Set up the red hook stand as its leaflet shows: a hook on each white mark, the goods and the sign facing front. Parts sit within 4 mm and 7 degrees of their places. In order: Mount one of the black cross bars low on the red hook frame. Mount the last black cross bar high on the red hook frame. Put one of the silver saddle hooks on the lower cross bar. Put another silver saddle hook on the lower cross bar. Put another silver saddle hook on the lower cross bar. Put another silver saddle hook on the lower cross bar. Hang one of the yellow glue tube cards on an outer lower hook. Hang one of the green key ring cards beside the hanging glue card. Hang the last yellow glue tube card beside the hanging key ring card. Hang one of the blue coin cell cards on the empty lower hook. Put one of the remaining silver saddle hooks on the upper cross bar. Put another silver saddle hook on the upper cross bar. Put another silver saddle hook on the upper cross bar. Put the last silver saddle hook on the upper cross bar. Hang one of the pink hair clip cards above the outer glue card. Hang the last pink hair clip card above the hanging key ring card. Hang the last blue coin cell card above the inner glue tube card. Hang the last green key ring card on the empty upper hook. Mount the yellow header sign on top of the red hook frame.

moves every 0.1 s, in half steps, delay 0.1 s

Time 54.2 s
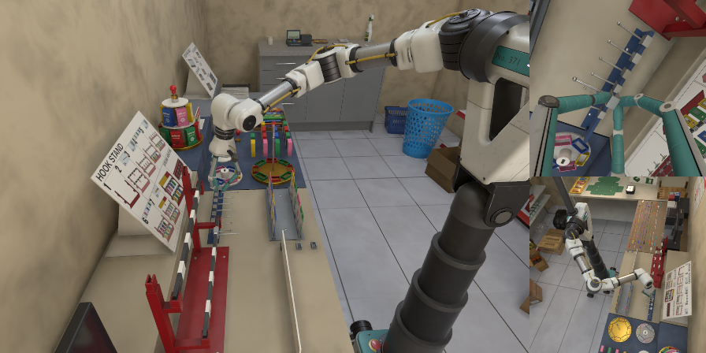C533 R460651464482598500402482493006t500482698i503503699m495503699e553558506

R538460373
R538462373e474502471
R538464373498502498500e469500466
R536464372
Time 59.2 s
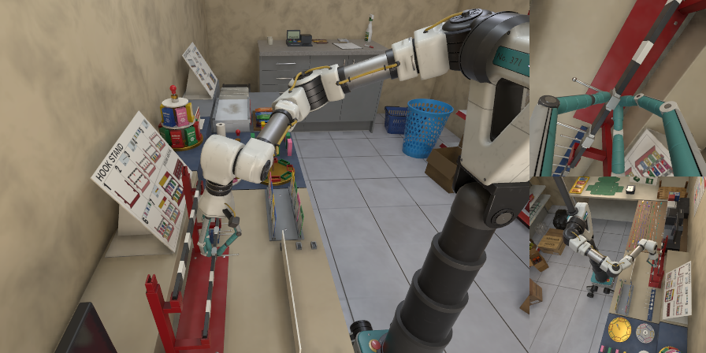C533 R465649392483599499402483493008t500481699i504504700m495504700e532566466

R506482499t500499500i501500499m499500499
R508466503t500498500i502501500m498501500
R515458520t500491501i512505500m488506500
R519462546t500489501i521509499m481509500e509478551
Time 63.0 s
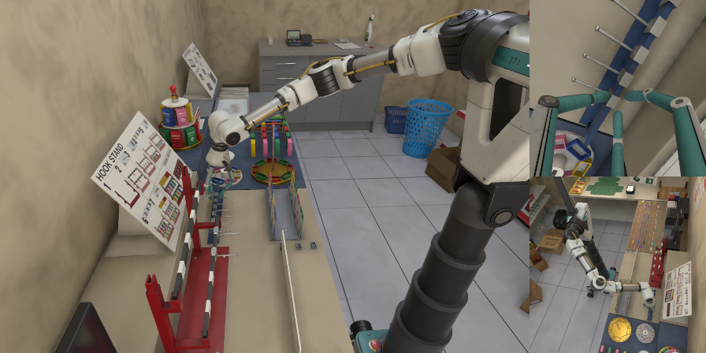C533 R451673486483598500402483494025t500480700i515509700m483510699e549566498

Ri495497500m504498500
Ri495497500m504498500
Ri495497500m504498500
Ri495497500m504498500
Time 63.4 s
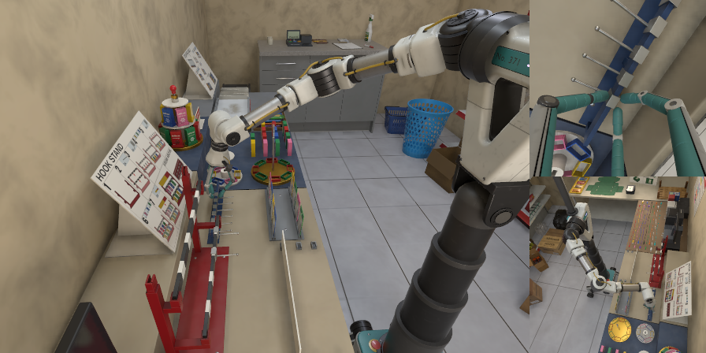C533 R451673486483598500402483494018t500479700i509505700m488507699e549566498

Ri495497500m504498500
Ri495497499m504498500
Rm504497500
Rm504497500
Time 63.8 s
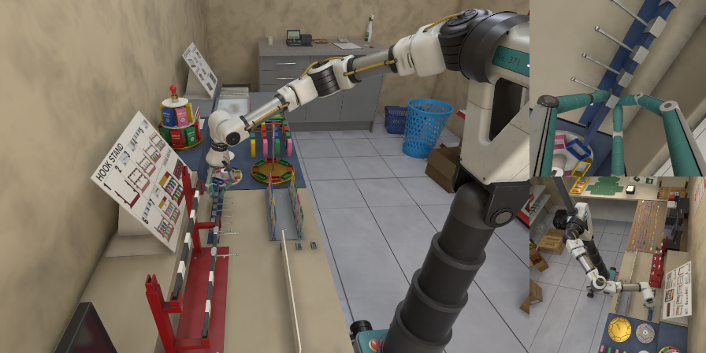C533 R451673486482598500402482494011t500478700i505503700m493504699e549566498

Rt500502500m501499500
Rt500509497i489493495m510495495
Rt500517495i480488490m518490491
R504498497t500521492i474485486m524486487
hold
R504496497
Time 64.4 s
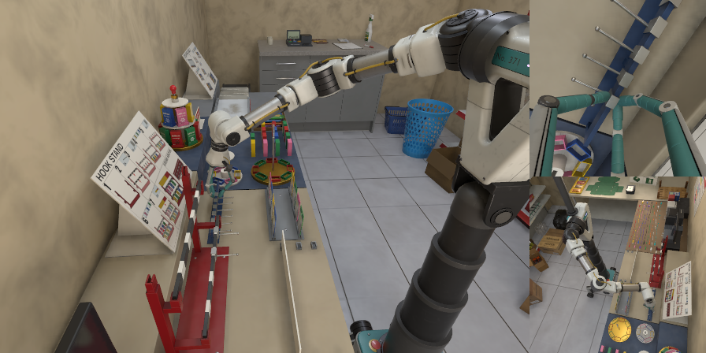C533 R451673486483598500402483494007t500481699i503502700m495503699e549566498

R504492497
R504476499
R504458497t500518494e500478514
R507442493
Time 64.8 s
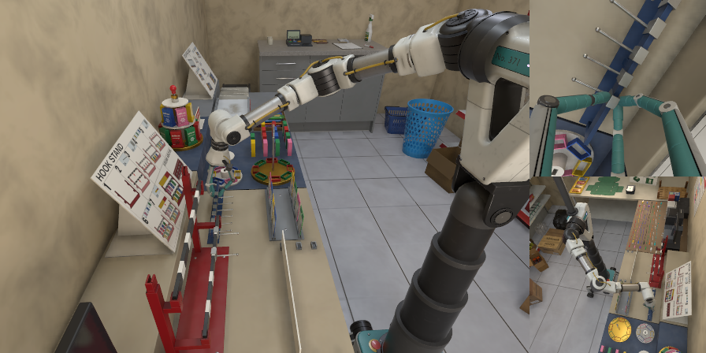C533 R451672486483598500402483494006t500482698i503503700m495503699e550566498

R513436480
R525434452
R539434422
R549436394
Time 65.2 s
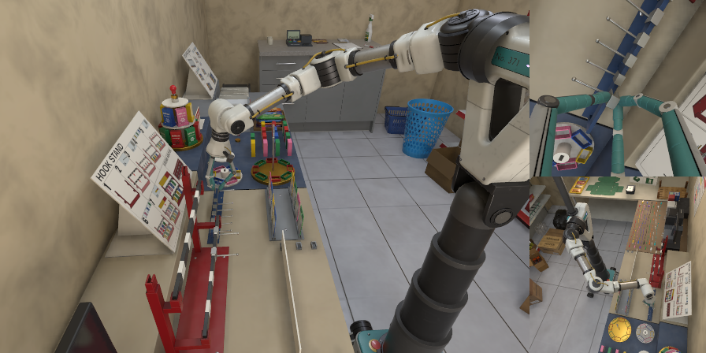C533 R454661481482598500402482494006t500482698i503503700m495503699e552560504

R551436377e503484510
R548440370e492486497
R543444364
R539450361
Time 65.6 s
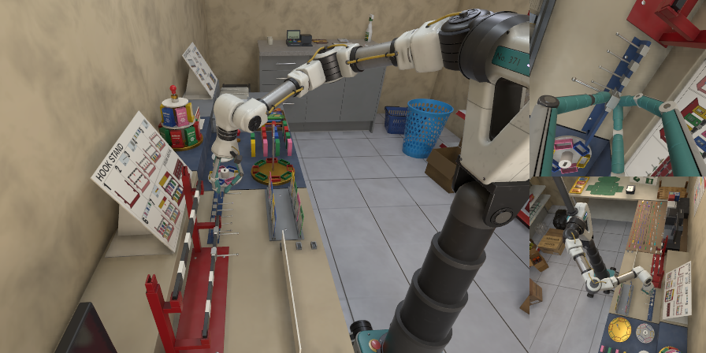C533 R462650460482598500402482494006t500482698i503503700m495503699e553557506

R532454358
R528460355e456506450
R525466353e451506440
R521470353500500498500e447508429
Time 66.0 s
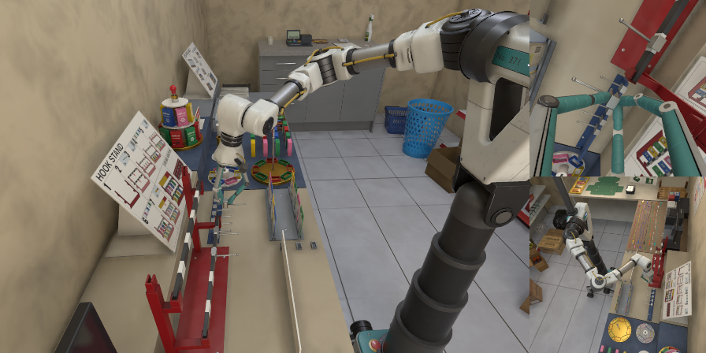C533 R468642435482598500402482494006t500482698i503503700m495503699e547558500

R519472352e448510421
R513476351498500498500e449512410
R509484349e450512402
R499492351e452512392
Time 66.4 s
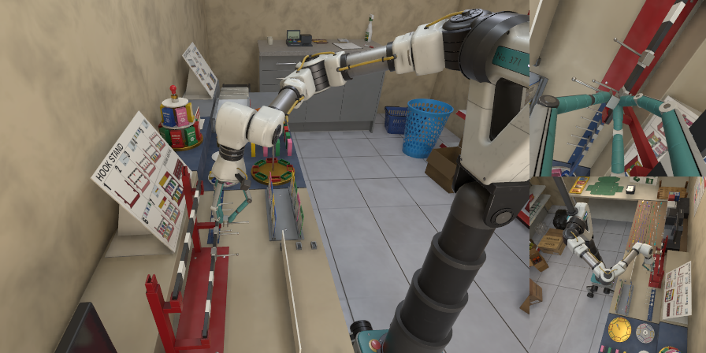C533 R471638412483599500402483494006t500482698i503503700m495503699e538560485

R493500352e455512381
R486504359e462510378
R485508369e471508383
R482514404
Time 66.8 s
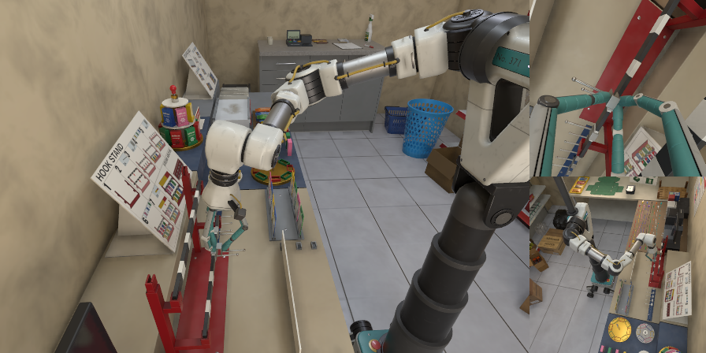C533 R470638386484599499402484494006t500482698i503503700m495503699e529562464

R481520440
R486516476
R495508493
R500502498
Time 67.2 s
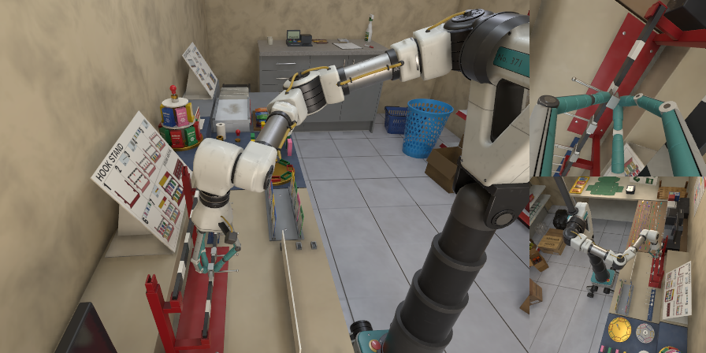C533 R466642372484599499402484495006t500482698i503503700m495503699e527563450

hold
hold
hold
R502498498500498502500
R502500498
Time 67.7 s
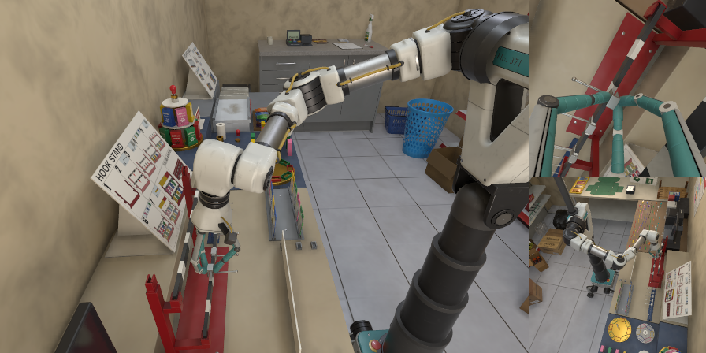C533 R466642372483599499402483494006t500482698i503503700m495503699e527563450

R502502498500498500500
R504504497
R504508497
R504512497
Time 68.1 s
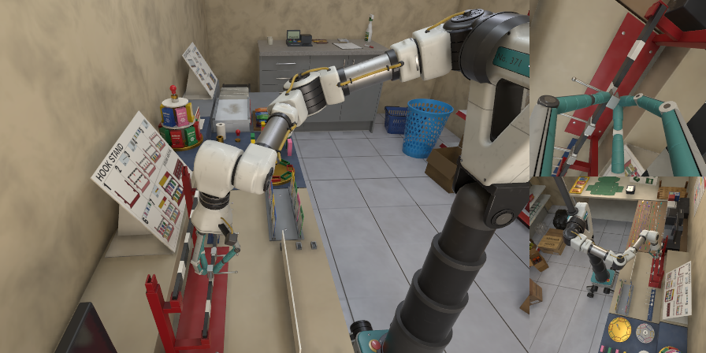C533 R466643372483599499402483493006t500482698i503503700m495503699e527564450

R502510498
hold
hold
hold
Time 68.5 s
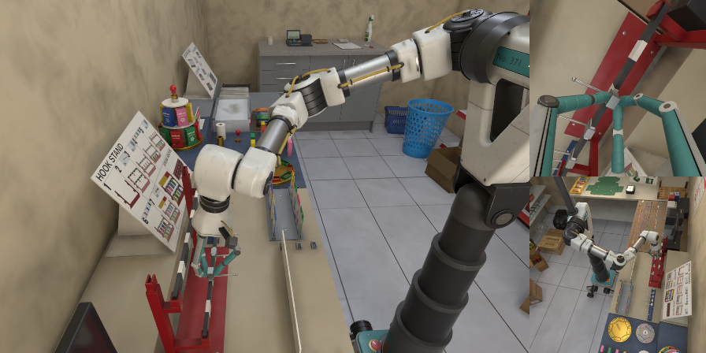C533 R466645372483599499402483493006t500482698i503503700m495503699e528565450

R502508500
R502520500
R504526499
R504522497
hold
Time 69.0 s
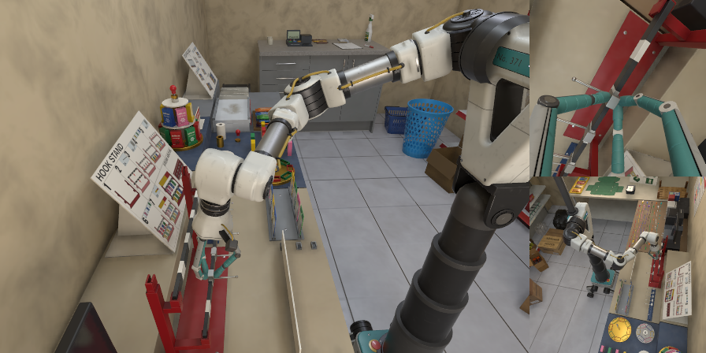C533 R466648372483599499402483493006t500482698i503503700m495503699e528566449

R502504500
hold
hold
hold
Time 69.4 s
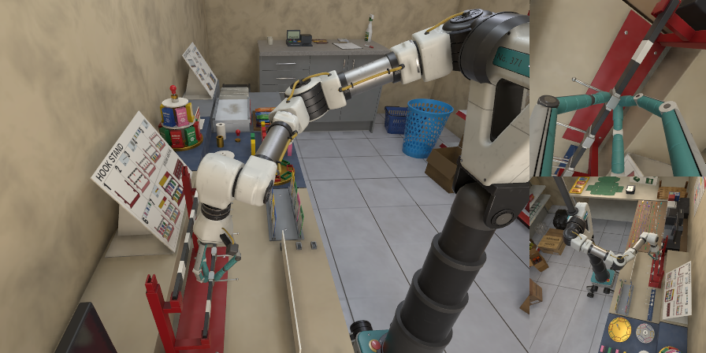C533 R466649372483599499402483493006t500482698i503503700m495503699e529567449

R502498498t500514496i481488491m517490492
R502496498t500505499i493496498m506496498
Rt500499500i501500500m499500500
R504494497t500499500i501500500m499500500
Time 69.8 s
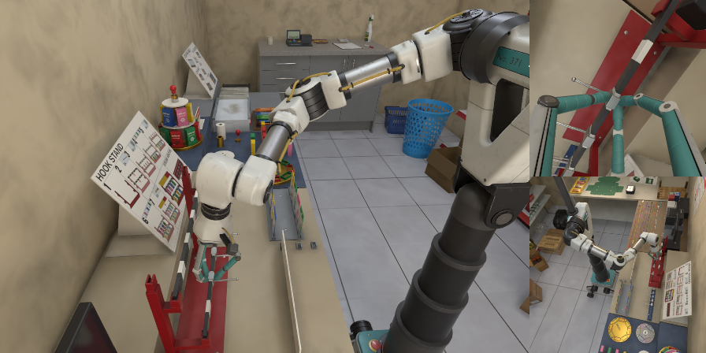C533 R466649372483599499402483493007t500481699i503503700m495503699e528567449

R506482499t500499499i501501499m499500499
R510466503t500498499i502501499m498501499
R515454520t500494500i506503499m494503499
R518454542t500488501i517508499m483509500e499478553
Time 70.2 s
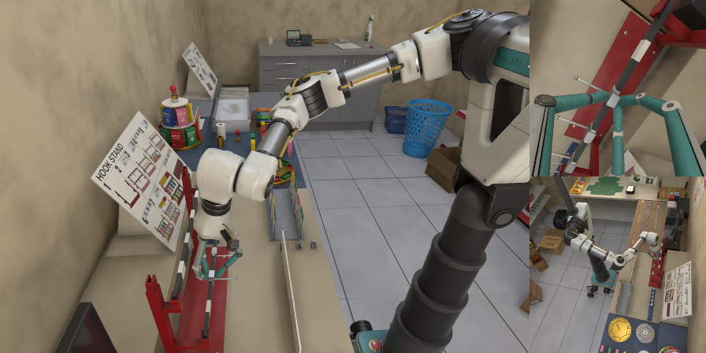C533 R466646373483599499402483493014t500478698i506505700m492505699e528566450

R521460576t500491501i518509499m484508500e507478580
R520468600t500497501i511506500m491505501e516478599
R519476617t500502501i503501501
R515482621t500504501
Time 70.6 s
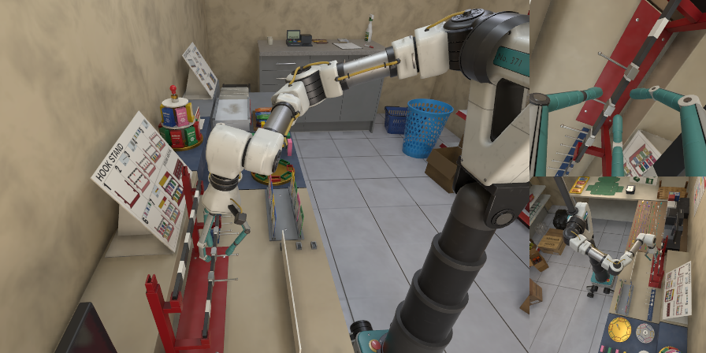C533 R470639386483598499402483493044t500469699i523514699m477513699e529563463

R510490624t500504500
R505498622t500504500
R500508623502500500500
R495514622e544488579
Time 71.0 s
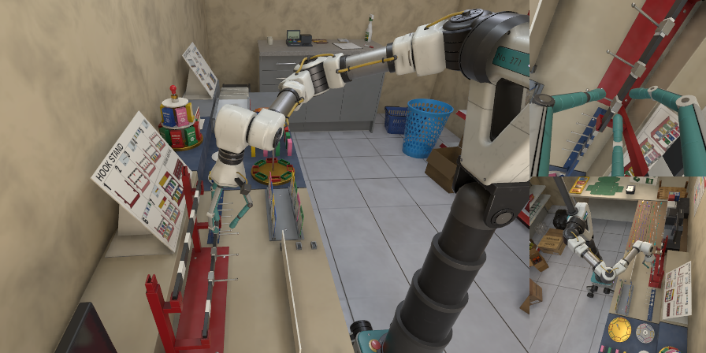C533 R471638409483598498402483493040t500474700i523513700m477513700e536561482

R491522622e542488571
R487526619e544488564
R485530619
R483532618
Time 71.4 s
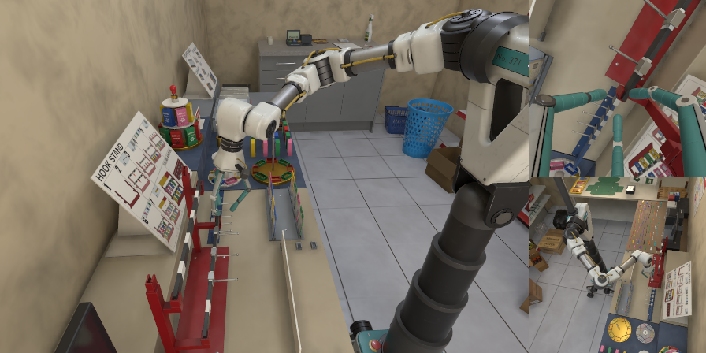C533 R469643431483599499402483493039t500474700i523513700m477513700e544559496

R478536616
R474542613
R467548608
R462552604e507506505
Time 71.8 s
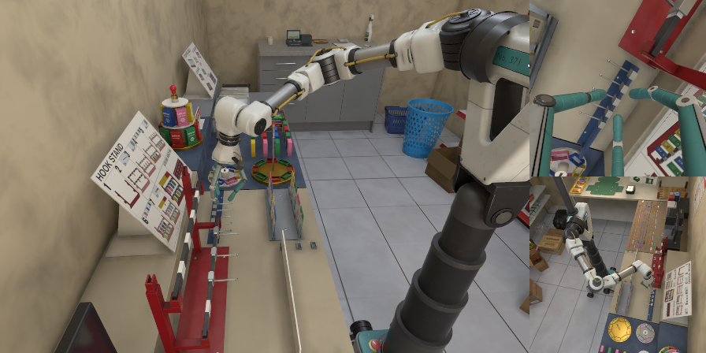C533 R464650452483599499402483493039t500474700i523513700m477513700e550559503

R458556601e497508494
R455558595
R461564580
R471566563
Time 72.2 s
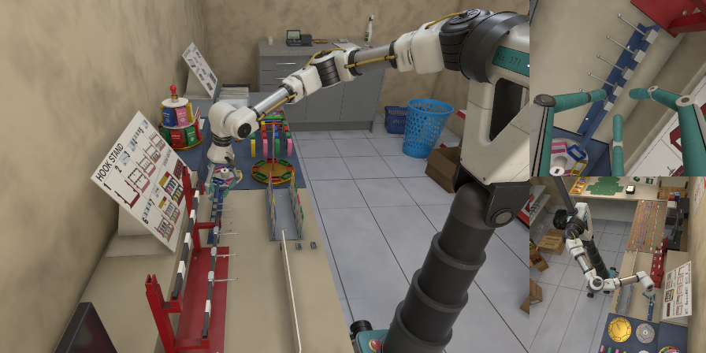C533 R456661470484599499402483493039t500474700i523513700m477513700e551560503

R483558537
R494546517
R500526502
hold
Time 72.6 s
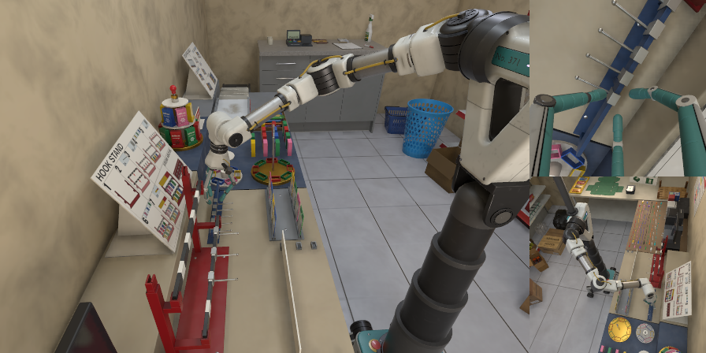C533 R452671477483599499402483493039t500474700i523513700m477513700e549565498

R502502498
R502498498
hold
hold
hold
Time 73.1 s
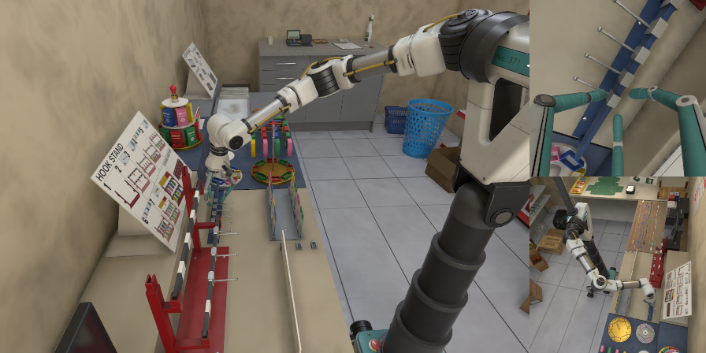C533 R452672477483599499402483493039t500474700i523513700m477513700e549566497

hold
R502500498500502500500t500506500i495497500m505497500
R500502498
Rt500506500i495497500m505497500
Rt500506500i495497500m505497500
Rt500501500i495497500m505497500
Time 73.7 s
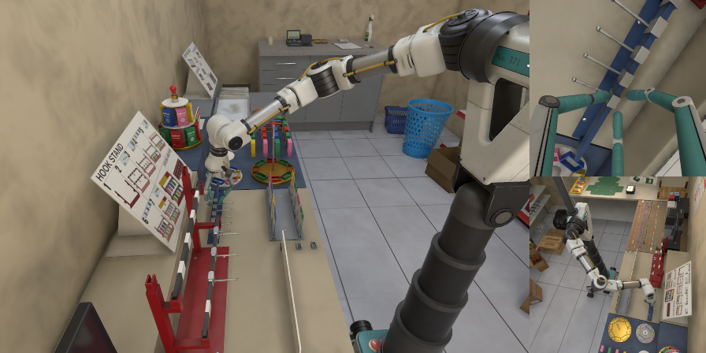C533 R452673477483599499402483494028t500480700i518510700m482510700e548566496

Ri495497500m505497500
Rt500500499i495497500m505497500
Ri495497500m505497500
Ri495497500m505497500
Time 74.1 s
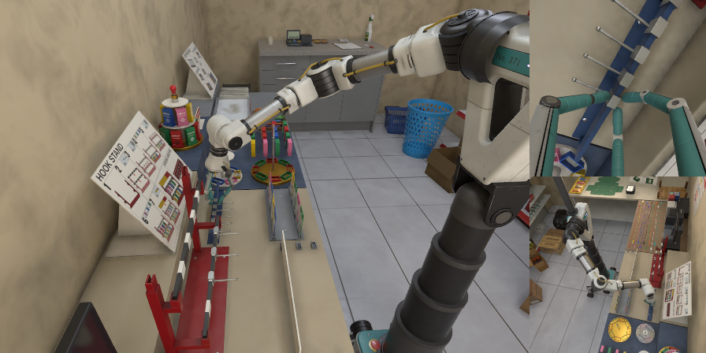C533 R452673477483599499402483494018t500480700i512506700m488507700e548566496

Ri495497500m505497500
Ri495497500m505497500
Ri494497500m505497500
Rt500506498i494496497m506496497
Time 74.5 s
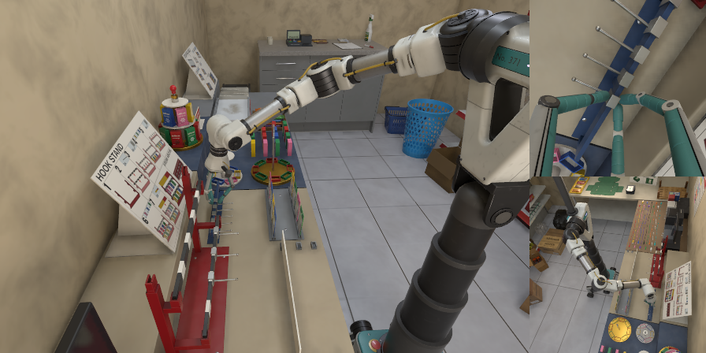C533 R452673477483599499402483494011t500479700i507504700m494504700e548566496

Rt500513496i485491492m514491492
Rt500520493i478486487m522487487
R504496497t500520493i477486487m523486487
Rt500520493
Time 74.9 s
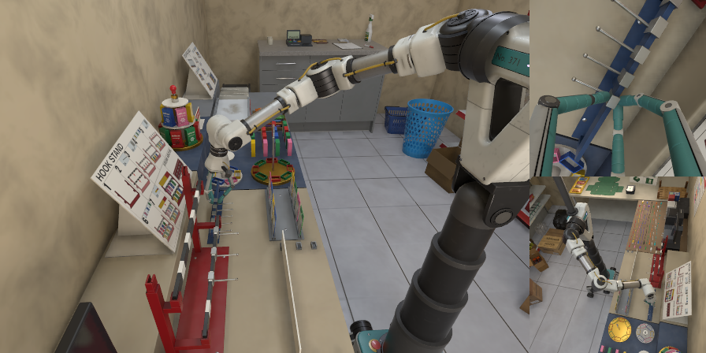C533 R452673477483599499402483494006t500481699i504503699m496503699e548566496

hold
R504496497m522486488
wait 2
R504492497
R506476497
R506458497
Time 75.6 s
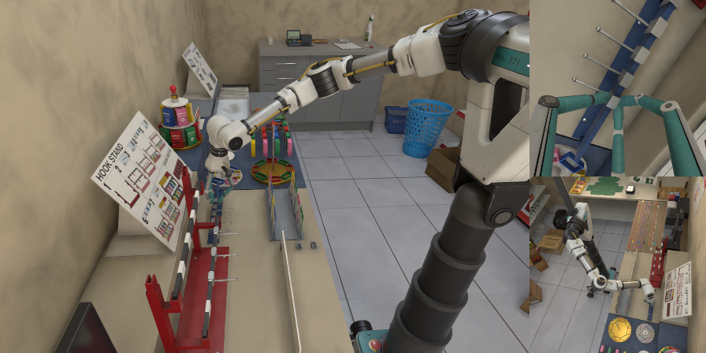C533 R452673477483599499402483494006t500482698i504503699m496503699e549566497

R509442493
R515438480
R531436449e508472525
R546438415
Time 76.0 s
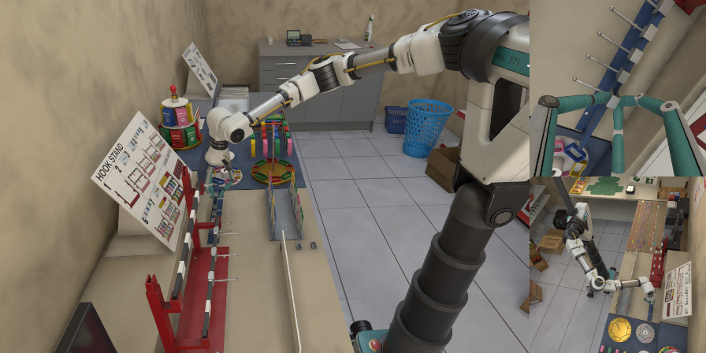C533 R453666476483598499402483494006t500482698i504503699m496503699e550563501

R558438383
R561440364
R558440354
R551444349e474498473
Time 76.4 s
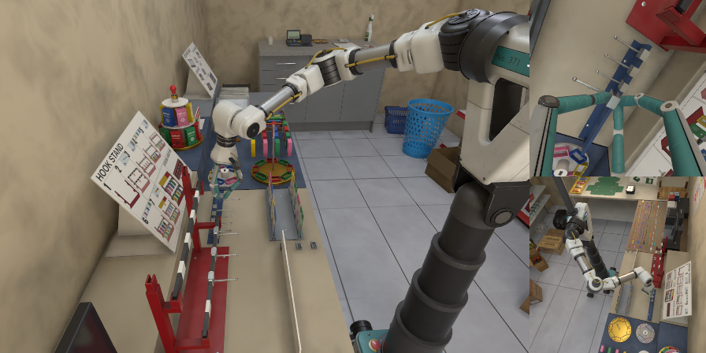C533 R462654458482598499402482494006t500482698i504503699m496503699e552560504

R543448346e461500457
R536454343e451504440
R530458340e447508427
R525460339e443508415
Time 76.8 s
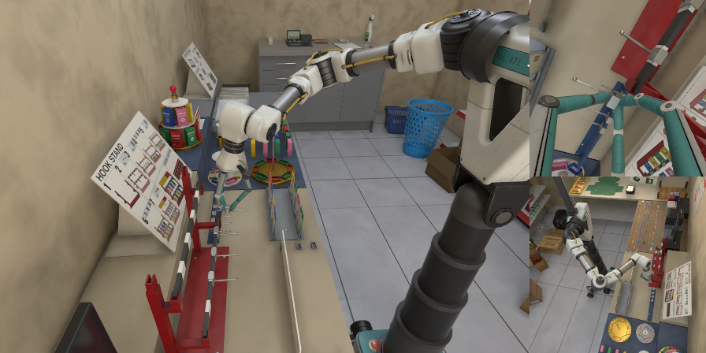C533 R470645431482598499402482494006t500482698i504503699m496503699e546560497

R521462337e444508405
R519464338e444508395
R511472337e447506384
R505480336e452504374
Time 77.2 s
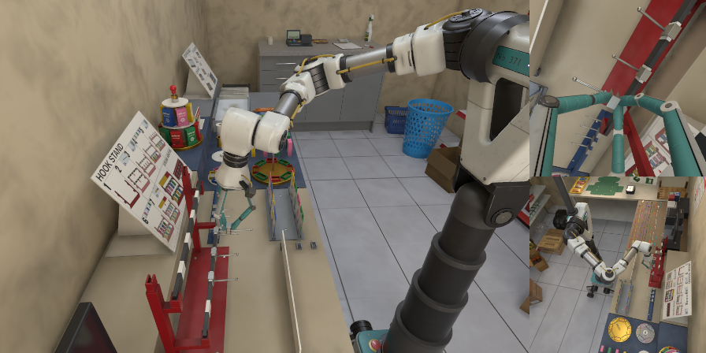C533 R474639406483599499402483494006t500482698i504503699m496503699e535561480

R492492335
R483500337
R476510346
R474514360
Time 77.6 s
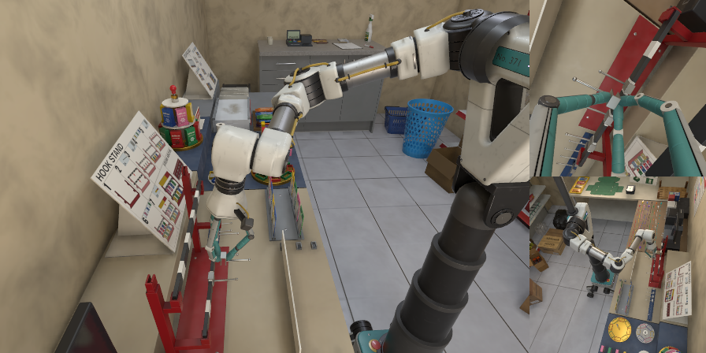C533 R473637373483599500402483494006t500482698i504503699m496503699e527562455

R476518400e497498393
R479520440
R484516476
R491510493
